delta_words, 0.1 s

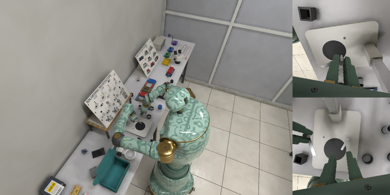R -28 1261 947, -30 95 4, 11 0 99, 22. L -105 1289 880, 13 98 12, -71 1 71, 11. Base. Camera 1443, 1 75 67, 100 -1 0

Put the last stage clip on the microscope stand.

R right 0 L down 20 away 1 close 11 B500500500
